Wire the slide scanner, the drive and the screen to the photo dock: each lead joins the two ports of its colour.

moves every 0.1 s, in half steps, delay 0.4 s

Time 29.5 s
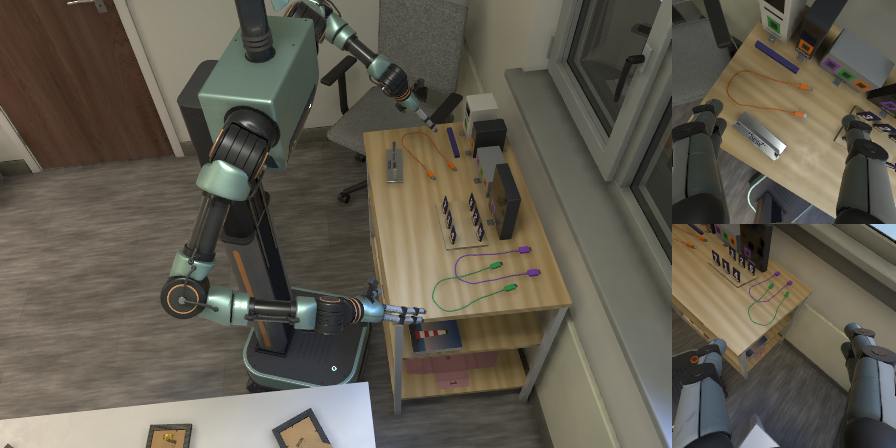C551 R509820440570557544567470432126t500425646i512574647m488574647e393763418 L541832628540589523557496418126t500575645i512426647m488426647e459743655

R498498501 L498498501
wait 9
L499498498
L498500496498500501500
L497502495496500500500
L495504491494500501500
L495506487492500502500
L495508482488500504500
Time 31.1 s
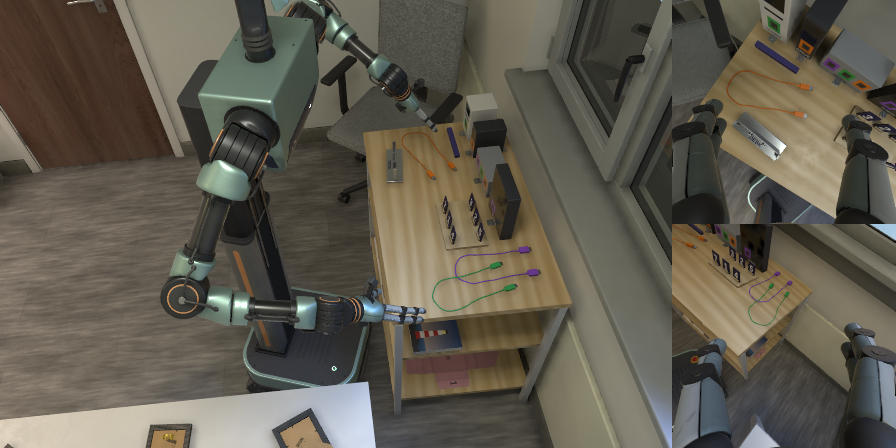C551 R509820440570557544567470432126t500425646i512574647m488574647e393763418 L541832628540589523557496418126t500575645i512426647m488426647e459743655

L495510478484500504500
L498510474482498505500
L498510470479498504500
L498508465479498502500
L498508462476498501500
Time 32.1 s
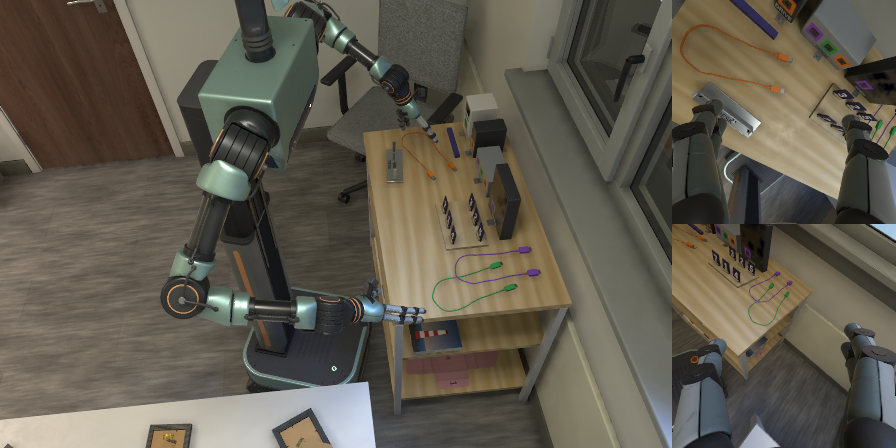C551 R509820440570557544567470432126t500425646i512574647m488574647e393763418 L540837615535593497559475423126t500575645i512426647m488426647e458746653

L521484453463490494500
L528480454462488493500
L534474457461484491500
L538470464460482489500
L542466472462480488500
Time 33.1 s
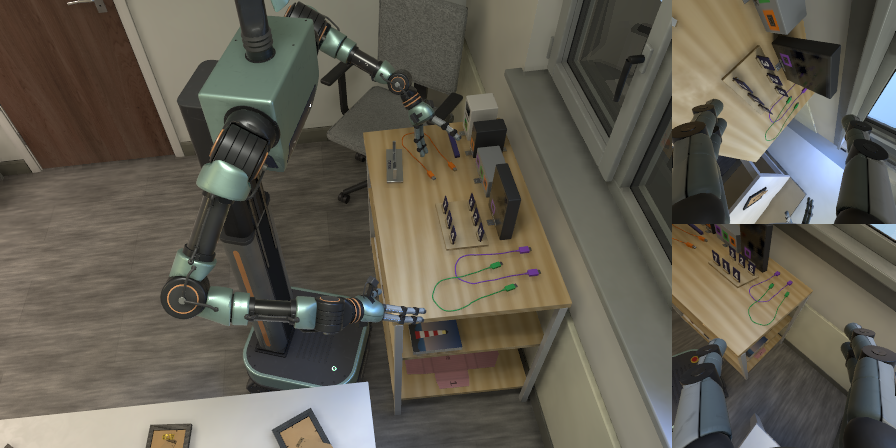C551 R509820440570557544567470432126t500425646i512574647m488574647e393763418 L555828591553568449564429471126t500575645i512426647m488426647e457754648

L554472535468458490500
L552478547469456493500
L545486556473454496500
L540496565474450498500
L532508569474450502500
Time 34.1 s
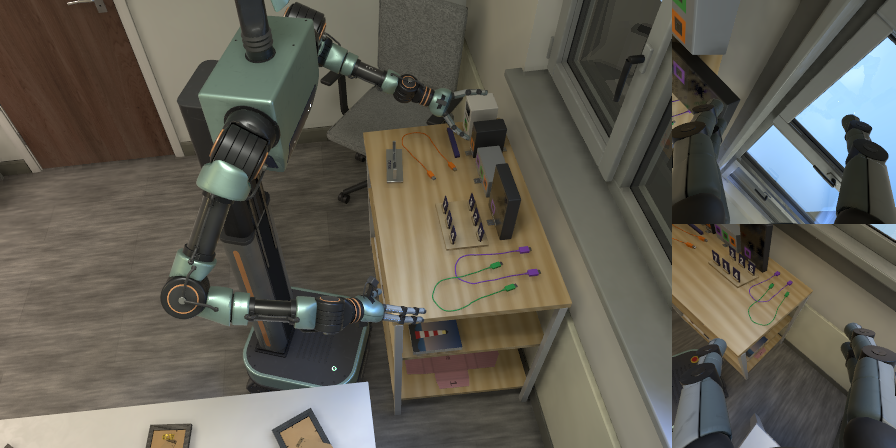C551 R509820440570557544567470432126t500425646i512574647m488574647e393763418 L582816612592533480538428558126t500575645i512426647m488426647e457765640

L494548562496464527500
L496540556502472530500
L495536550507478535500
L494532541509486538500
L492526529507494539500
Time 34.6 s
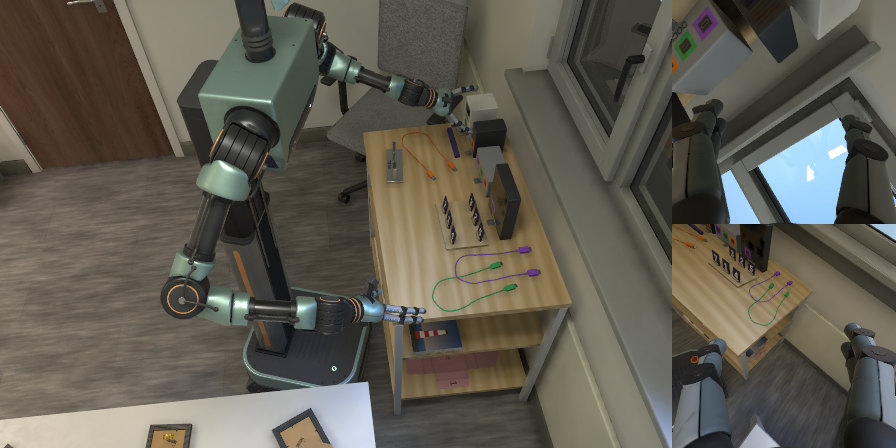C551 R509820440570557544567470432126t500425646i512574647m488574647e393763418 L583829631587548513520443580126t500575645i512426647m488426647e460770635

L490522519503500541500
L486518507499506541500
L484514495495510539500
L484510486493514538500
L484506479491518534500
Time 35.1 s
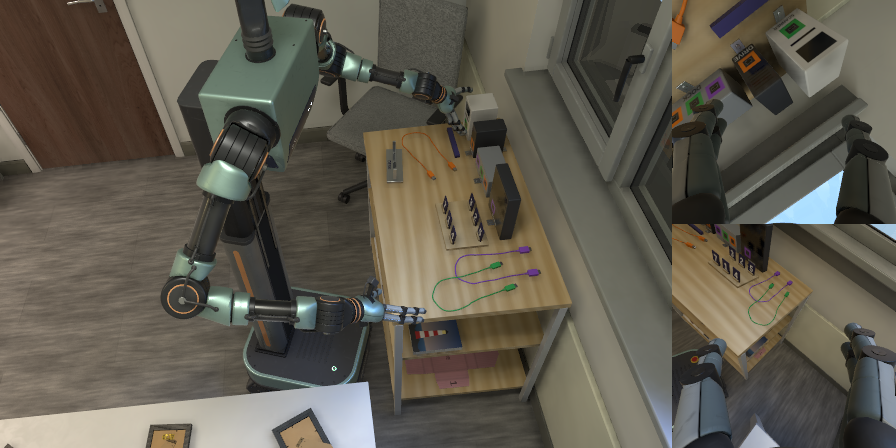C551 R509820440570557544567470432126t500425646i512574647m488574647e393763418 L581839642563573527528446580126t500575645i512426647m488426647e468771632

L484500474487520532500
L485494472484522526500
L487490471485524524500
R497498499 L489488474486526521500
L489486479487526518500
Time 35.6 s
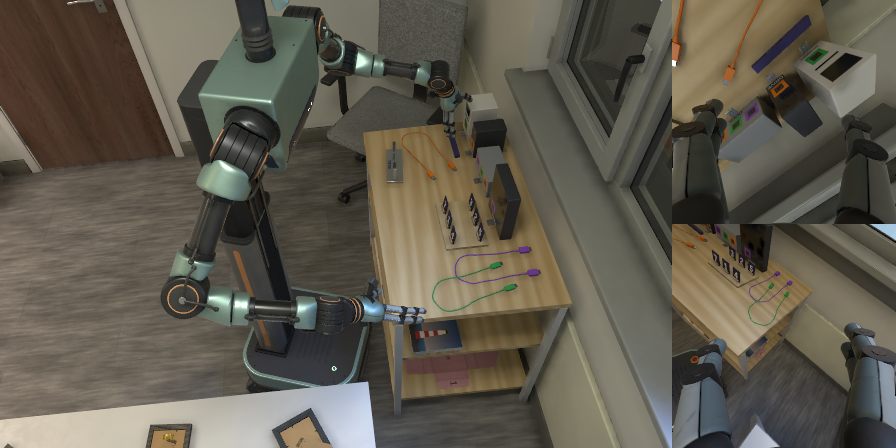C551 R509820440570557544567470432126t500425646i512574647m488574647e393763418 L577843639537592516554465577126t500575645i512426647m488426647e478769631

L489484483490526514500
L489484488492524511500
L492484493493522508500
L491486496493520508500
L492486497495518507500
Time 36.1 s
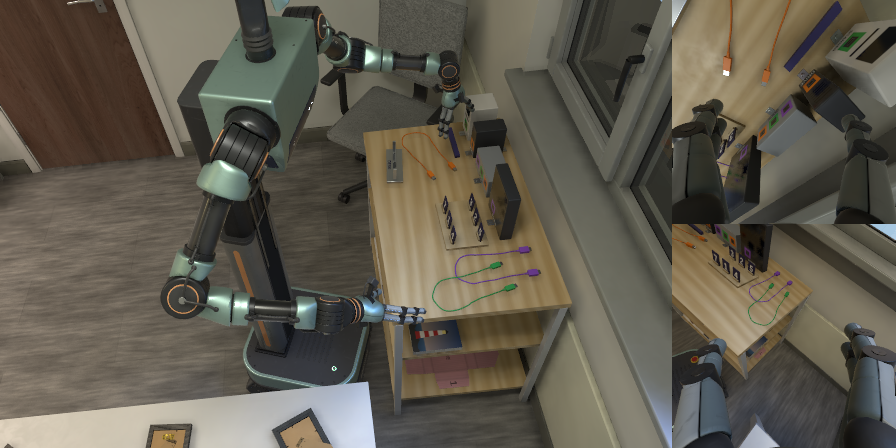C551 R509820440570557544567470432126t500425646i512574647m488574647e393763418 L574841632519598497575488565126t500575645i512426647m488426647e484767630

L495486498496514505500
L495490498497512504500
L495492498497510504500
L496492500498508501500
L497494499498506501500
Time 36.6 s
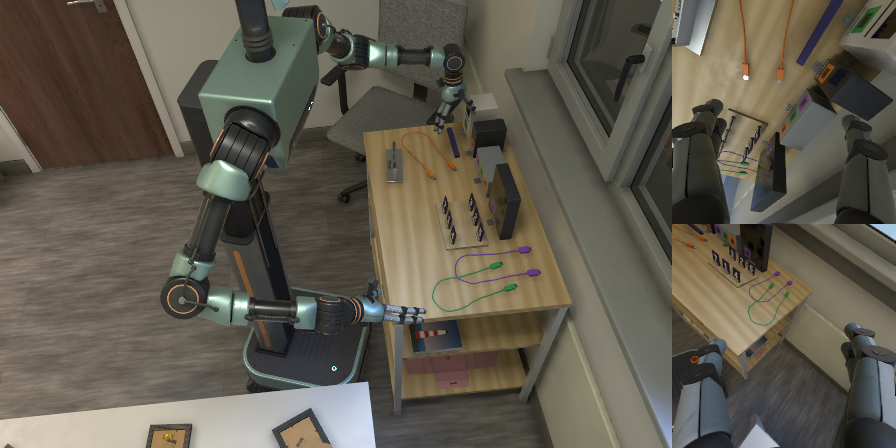C551 R509820440570557544567470432126t500425646i512574647m488574647e393763418 L572837630510599488587497549126t500575645i512426647m488426647e488765631

L497496499
hold
hold
hold
hold
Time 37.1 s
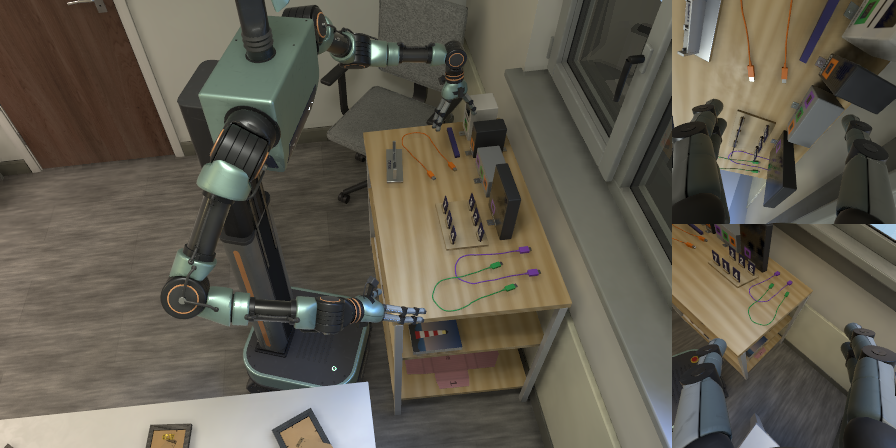C551 R509820440570557544567470432126t500425646i512574647m488574647e393763418 L571836629507599485590500543126t500575645i512426647m488426647e489764631

L496496500
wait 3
R503494501499500498500 Lt500493500i500507500m500507500
R510486502500500496500 Lt500488500i500512500m500512500
R519472501500498491500 Lt500489500i500512500m500512500
R526462502499496489500 Lt500491500i500511500m500511500
R529460503499498489500 Lt500493500i500511500m500511500
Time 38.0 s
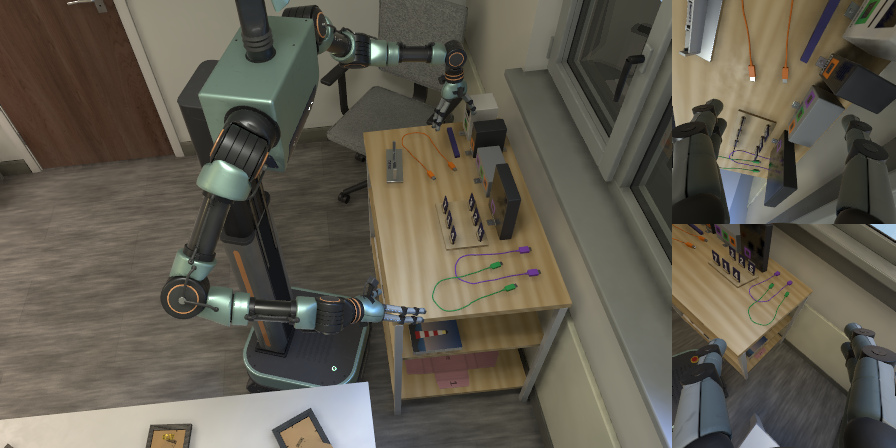C551 R509820440570557544567470432126t500425646i512574647m488574647e393763418 L571836629507599485590500543126t500575645i512426647m488426647e489764631

R527460504499498489500 Lt500494500i500511500m500511500
R520468503498498492500 Lt500494500i500511500m500511500
R513478502499498494500 Lt500494500i500511498m500511498
R504488500 Lt500493499i500511493m500511493
Lt500492499i500512488m500512488
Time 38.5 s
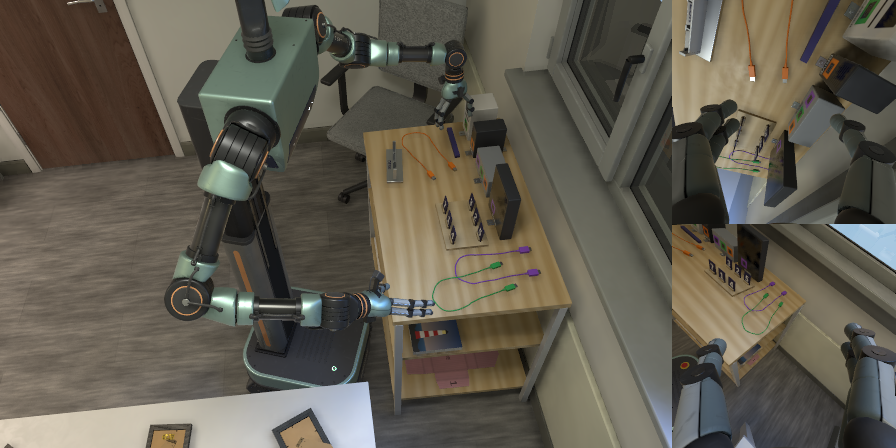C551 R515813440573552544566465433126t500425646i512574647m488574647e395763416 L571836629507599485590500543100t500560646i512443647m488443647e489764631

Lt500491498i500512486m500512486
Lt500491495i500511490m500511490
Lt500491492i500511495m500511495
Lt500490488i500510498m500510498
Lt500488488i500506499m500506499
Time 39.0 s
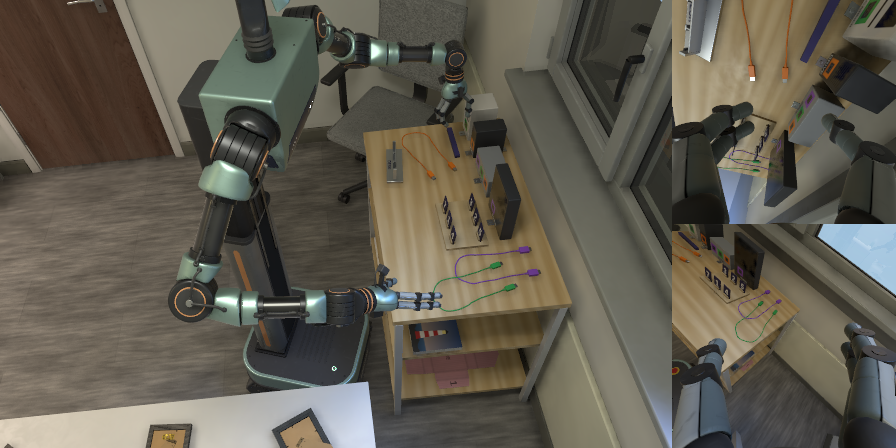C551 R519808441574549545565461434126t500425646i512574647m488574647e397764416 L571836629507599485590500543072t500550645i512461641m488461641e489764631

Lt500490492i500505500m500505500
Lt500493496i500503500m500503500
Lt500495499
Lt500495500
Lt500496500
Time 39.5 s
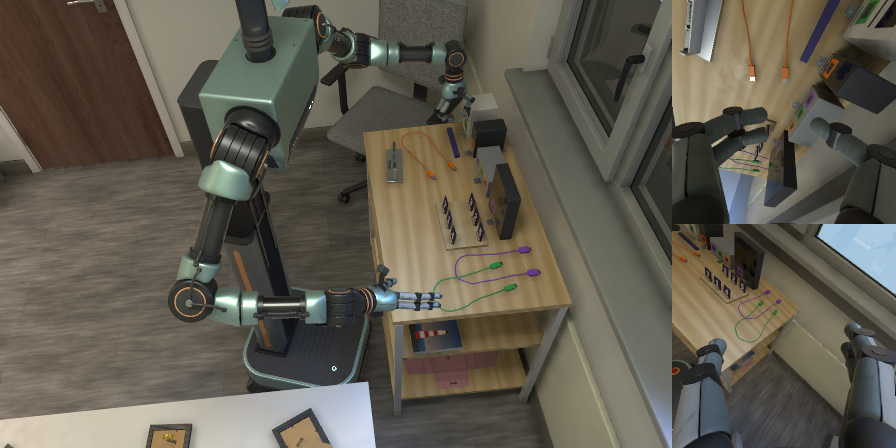C551 R519808441575549545565462434126t500425646i512574647m488574647e397764416 L571836629507599485590500543040t500534633i512477631m488477631e489764631

Lt500492498i500504498m500504498
Lt500499500i500502500m500502500
Lt500494498i500506498m500505498
Lt500500501i500498501m500498501
hold
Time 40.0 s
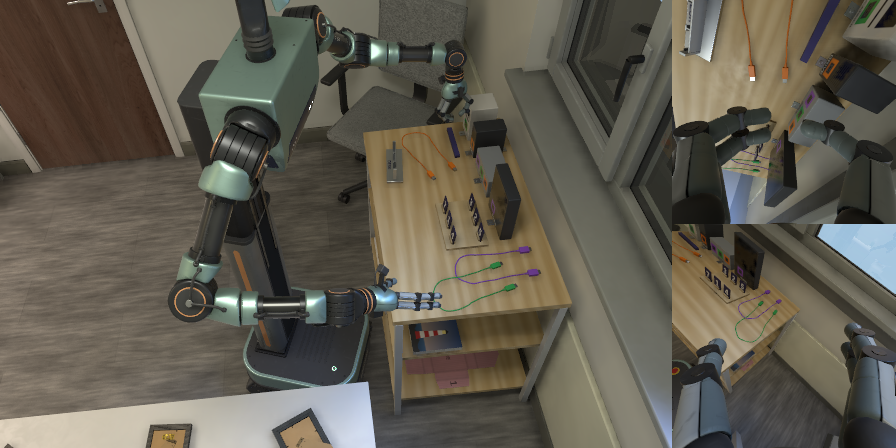C551 R519808441575549545565462434126t500425646i512574647m488574647e397764416 L571836629507599485590500543028t500525629i512480631m488480631e489764631

hold
hold
hold
hold
R496498500
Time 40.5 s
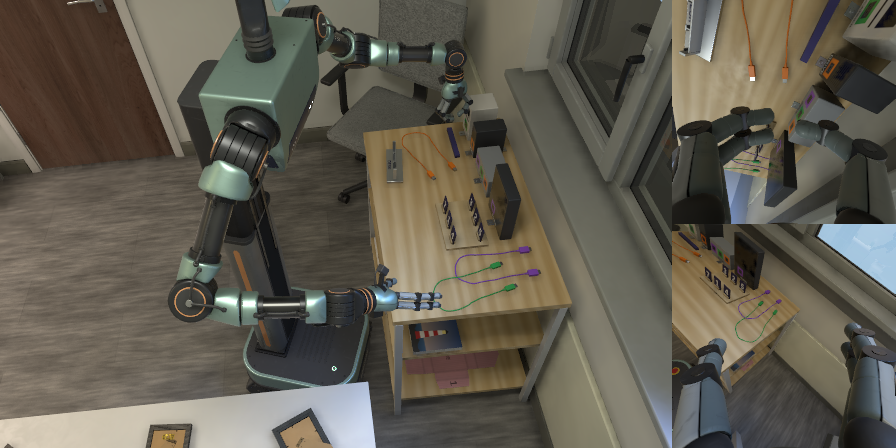C551 R519808441575549545565462434126t500425646i512574647m488574647e397764416 L571836629507599485590500543022t500520629i512482630m488481630e489764631

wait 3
R497500499 L498500501
R497508499e500510500 L498508501e498510501
R497520499e500522500 L497520499e496522502
R498530501e500534500 L497530499e496534502
R498538501e501542502 L498538501e500540500
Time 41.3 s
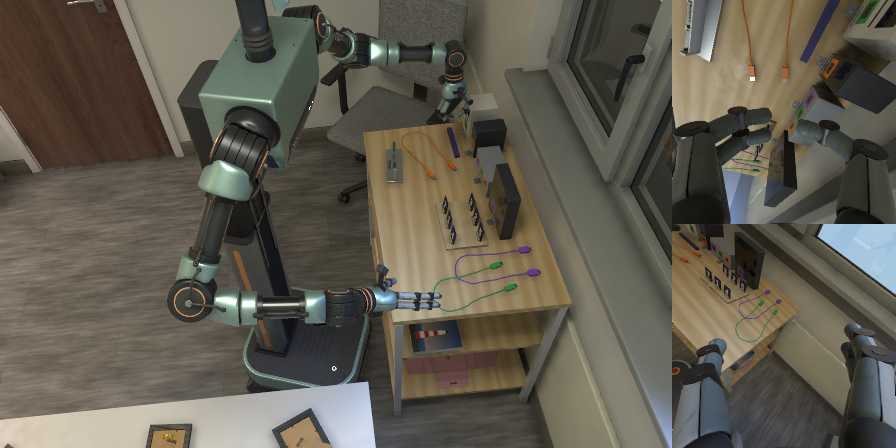C551 R518808441575549545565462434126t500425646i512574647m488574647e397763415 L571836629507599485590500543024t500521629i512480631m488480631e489764631

R498548501e502550508 L498548501e501546497
R497550499e500552509 L497550499e500546496
R497544499e500546504 L499544498e499544498
R497542499e502544504 L498542501e499542498
R497540499e501542502 L497538499e498542501
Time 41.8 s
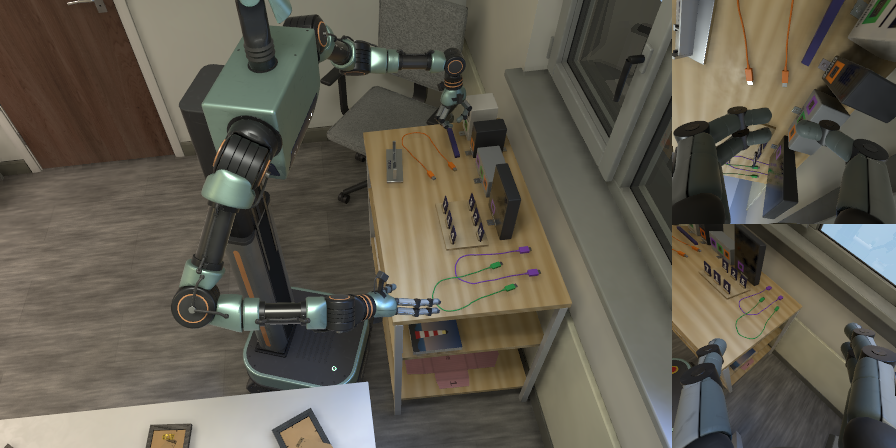C551 R518816441575549545565462434126t500425646i512574647m488574647e397770416 L571844629507599485590500543024t500521629i512480631m488480631e489771631

R498536501e500540500 L497536499e498540501
R498540501e501544502 L498540501502500499500e500542500
R497538499e500540500 L498538501e500540500
R497538499e500540500 L497538499e500540500
R497536499e499540498 L497536499e500540500
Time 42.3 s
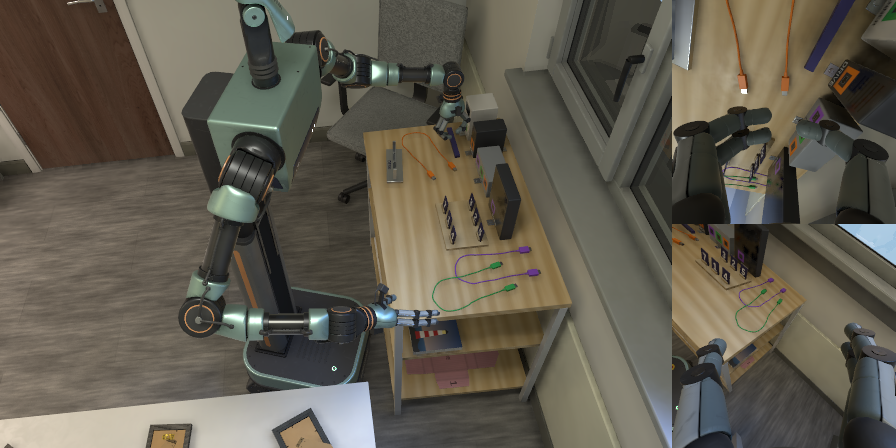C551 R518829441575549545565461434126t500425646i512574647m488574647e397783417 L571856629507599485590500543024t500521629i512480631m488480631e489783631

R497536499e500540500 L499536498e500540500
R498536501e500540500 L500536500e502538499
R498540501e499542503 L498538501e502540499
R498540501e501544502 L498540501e500542500
R497540499e500542500 L498538501e500540500
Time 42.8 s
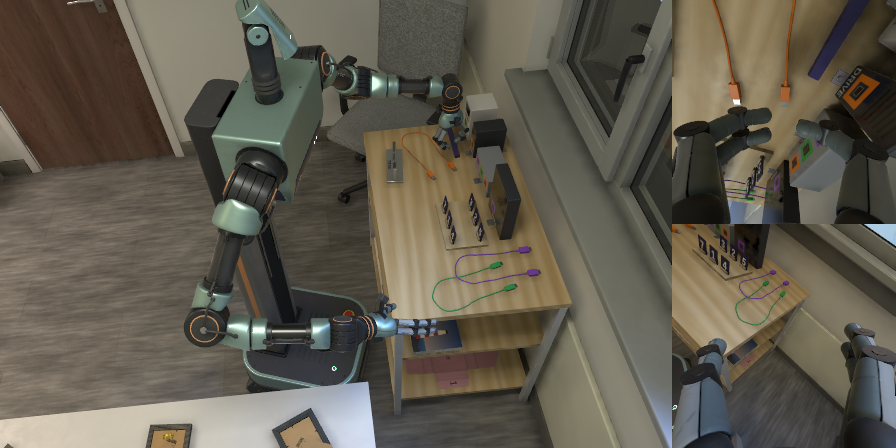C551 R518840441575549545565462434126t500425646i512574647m488574647e397794417 L571868629507599486590500543024t500521629i512480631m488480631e488794631

R497538499e499540498 L497536499e500540500
R497534499e501538497 L497534499e501538502
R497528499e501534493 L498528501e500536504
R498520501e500524491 L500518500e500530504
R498508501 L499508498
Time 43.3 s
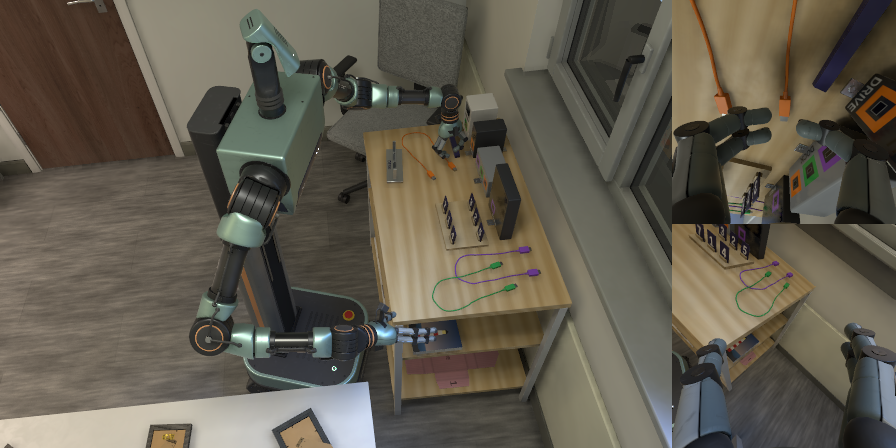C551 R518851441575549545565462434126t500425646i512574647m488574647e397805417 L571879629507599486590500543024t500521629i512480631m488480631e489805631

hold
hold
hold
L498498501
hold
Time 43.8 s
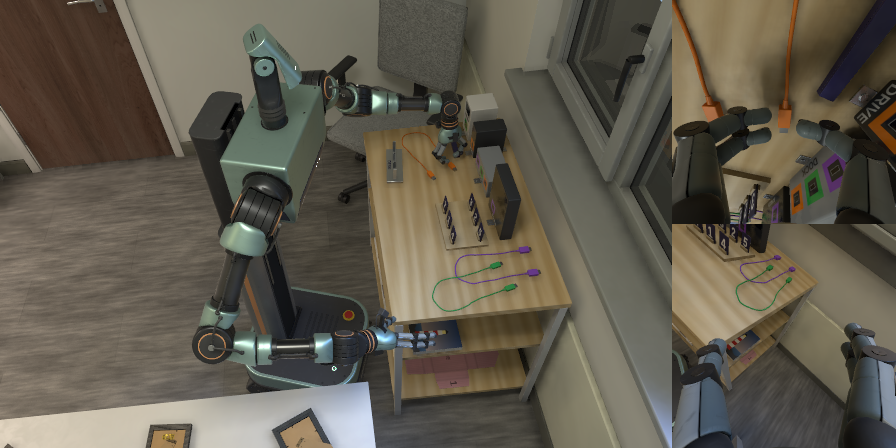C551 R518856441574549545565462434126t500425646i512574647m488574647e397812415 L571884629507599486590500543024t500521629i512480631m488480631e488813632

L498506501
L498516501
L500524500497500499500
L500530500
L497526499
L497518499
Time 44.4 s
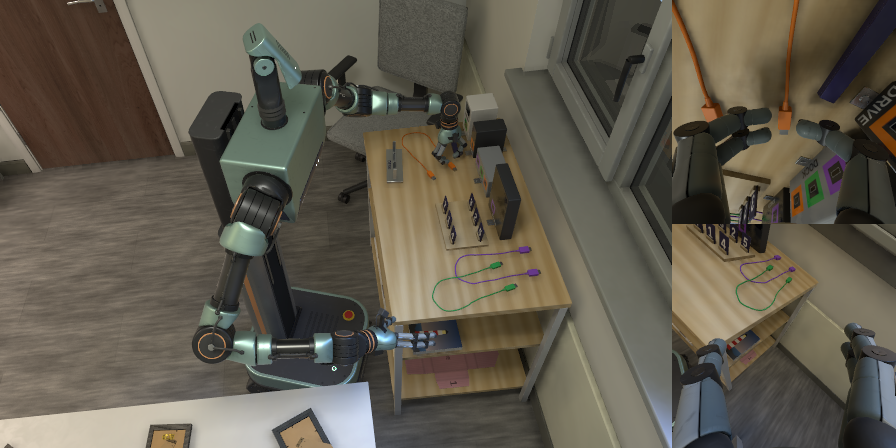C551 R518856441575549545565462434126t500425646i512574647m488574647e397812415 L571885629507599486590500543024t500521629i512480631m488480631e488813631

hold
hold
hold
hold
hold
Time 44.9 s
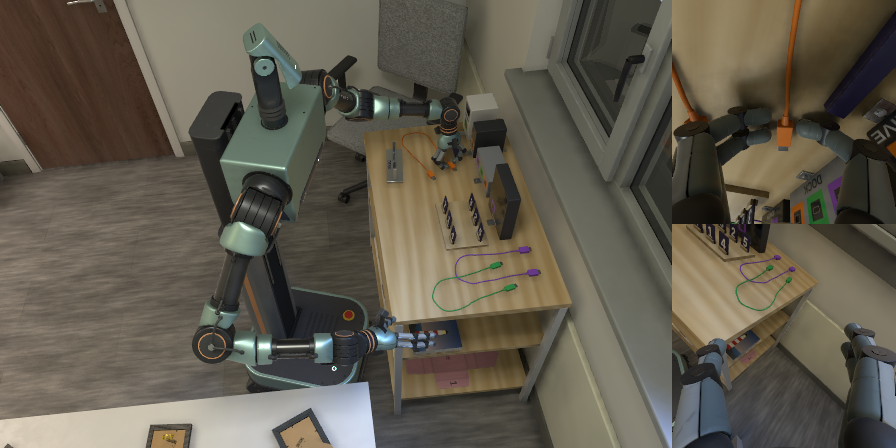C551 R518857441575549545565462434126t500425646i512574647m488574647e397812415 L571892629507599484590500543024t500521629i512480630m488480631e490815628

Lt500495500i500505500m500505500
hold
Lm500505500
L498500501t500497500i500504500m500505500
Li500504500m500505500
Lt500502500i500504501m500500499
Li500504501m500499500
Li500504500
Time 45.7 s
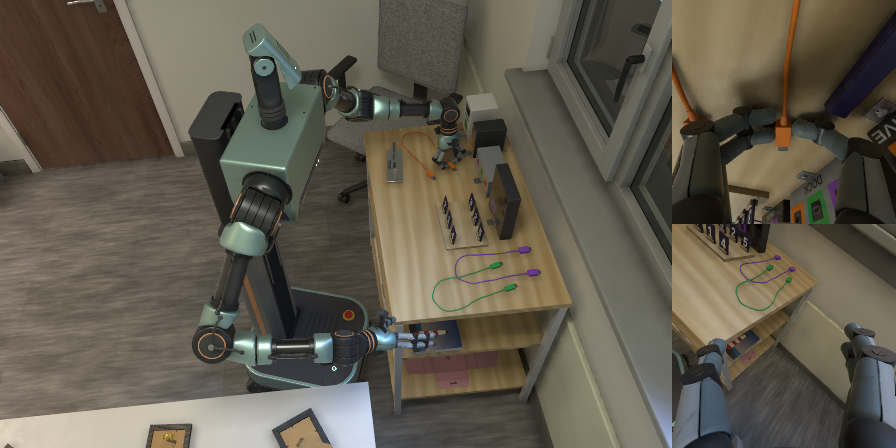C551 R518857441575549545565462434126t500425646i512574647m488574647e397812415 L571892629507599484590500543015t500516629i512485630m488485631e490815628

Li500504500
Li500505500
hold
Lt500497499i500501500m500502499
Lt500489495i500505497m500508496
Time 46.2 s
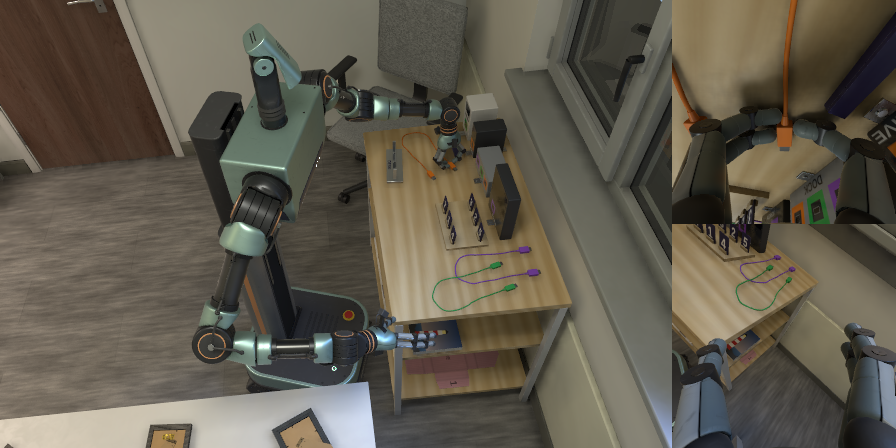C551 R518857441575549545565462434126t500425646i512574647m488574647e397812415 L571892629507599485590500543013t500518629i512490630m488485631e490815628

Lt500482489i500511492m500514492
Lt500480487i500515490m500517490
Lt500481488m500516491
Lt500485491i500512494m500513494
L499500498t500486492i500511494m500512494
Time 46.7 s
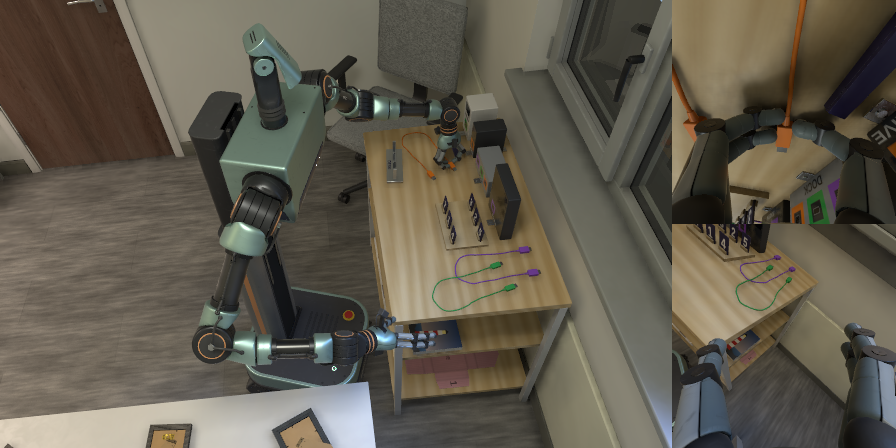C551 R518857441575549545565462434126t500425646i512574647m488574647e397812415 L571892629507599485590500543009t500516629i512493630m488487630e490815628

hold
Lt500484490i500512493m500513493
Lt500483489i500514492m500515492
Lt500481487i500515491m500516491
Lt500480486i500516490m500517490
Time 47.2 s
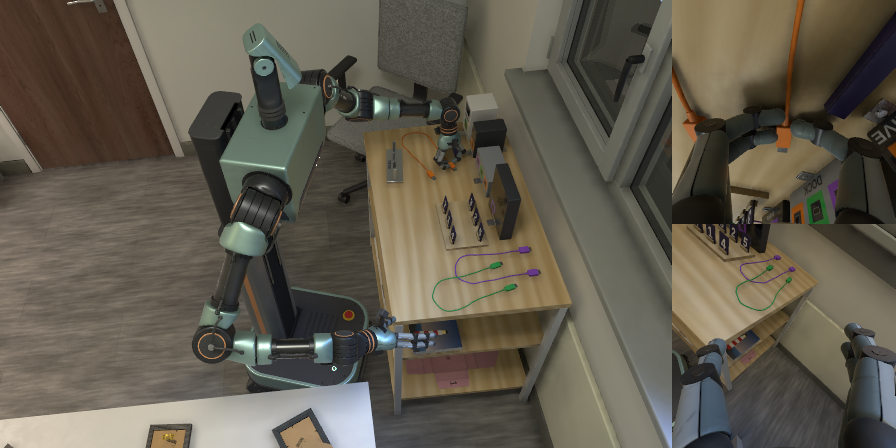C551 R518857441575549545565462434126t500425646i512574647m488574647e397812415 L571892629507599485590500543008t500515629i512493630m488487630e490815628

L498496501
L498488501
L498476501500498500500t500482489i500514492m500515492
L499462503502492499500t500485491i500512494m500513494
R497498499 L499452507504482495500
L501444511507470492500
L503442514510458488500
L504446516511450487500
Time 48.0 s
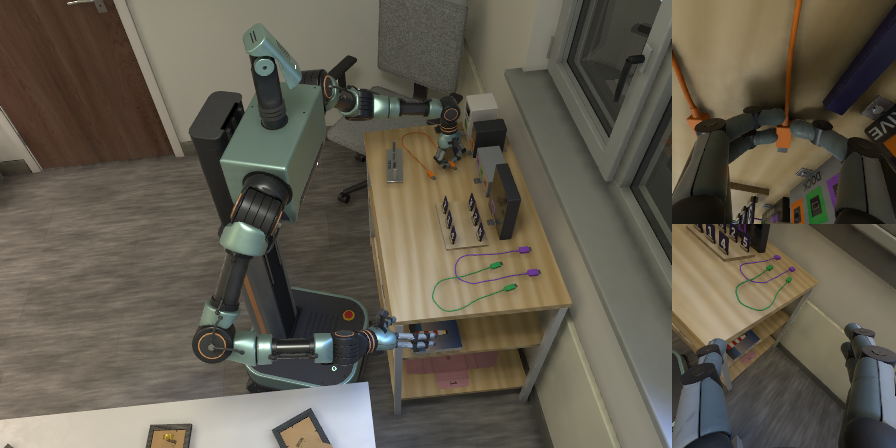C551 R518857441575549545565462434126t500425646i512574647m488574647e397812415 L571890629507599484590500543007t500514629i512493630m488487630e489815629

L502458517509444486500
L506472520503442489500
L507484521496442493500
L508500523490442498500i500513492
L506510524486442503500i500513493
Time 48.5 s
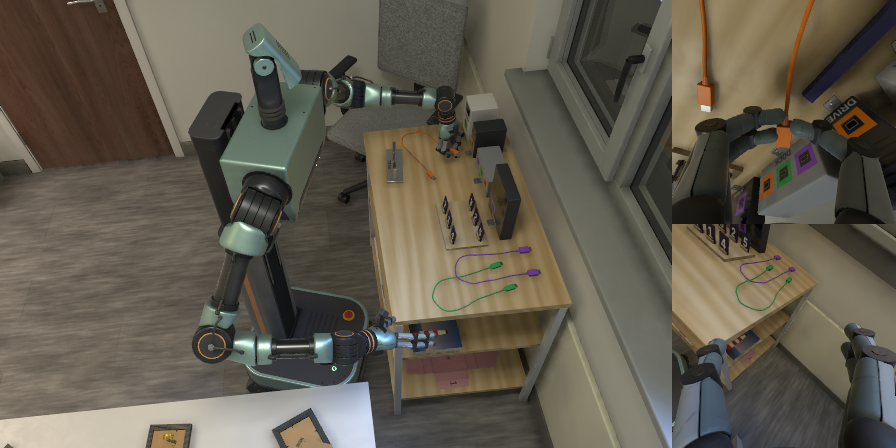C551 R518856441575549545565462434126t500425646i512574647m488574647e397812415 L572876633518598496572489568007t500515630i512493631m488487631e483809639

L508516520483446507500
L511520521484450508500
L514522518490460507500
L517522511494470505500
L519522506497484504500
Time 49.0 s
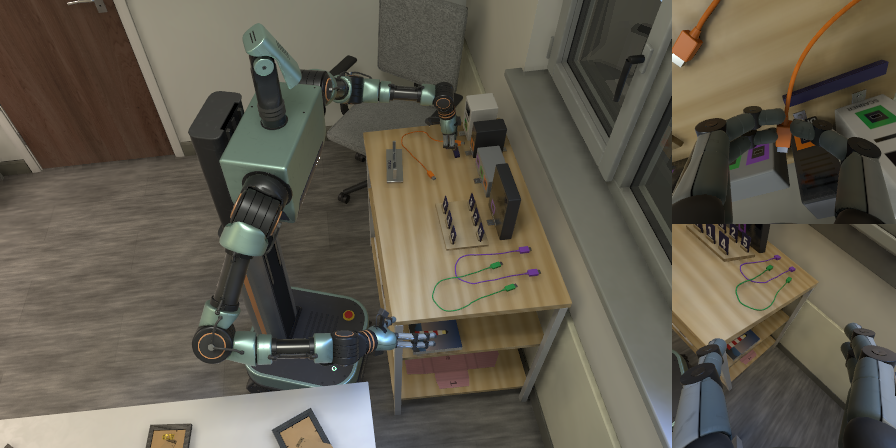C551 R518857441575549545565462434126t500425646i512574647m488574647e397812415 L574873639522598504526491596007t500515630i512493631m488487631e483807640

L518520504500492500500
L512514501
L504508500500500500500
hold
hold
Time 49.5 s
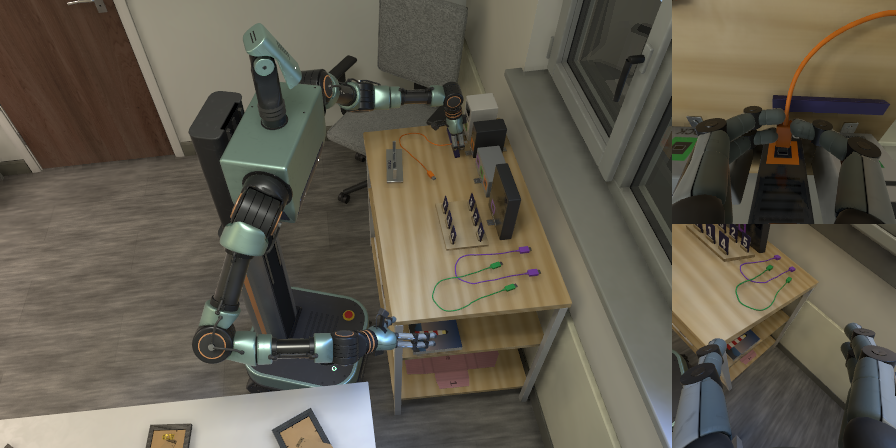C551 R518857441575549545565462434126t500425646i512574647m488574647e397812415 L579880643515599500493501600007t500515630i512493631m488487631e492810632

L501496502496504497500
L504496503492506497500
L504496503490506498500
L503496501490506498500
L501498502492504497500
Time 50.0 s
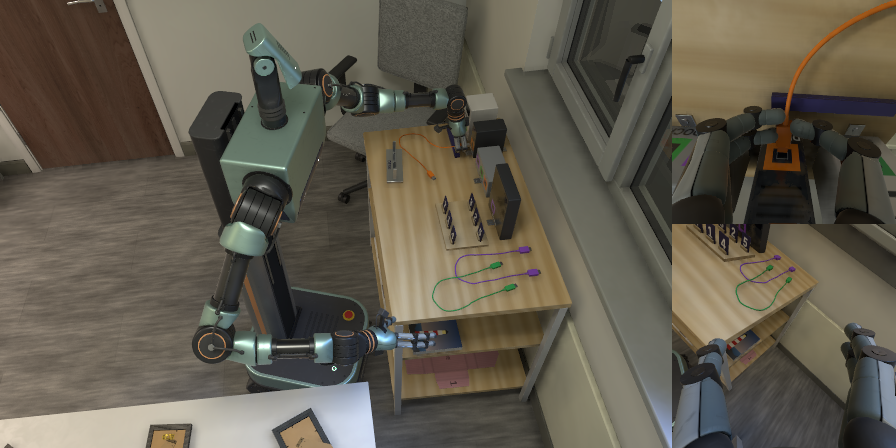C551 R518857441575549545565462434126t500425646i512574647m488574647e397812415 L581883643515599500492501600007t500515630i512493631m488487631e494811629

hold
L497498499
hold
hold
L500498500499500503500
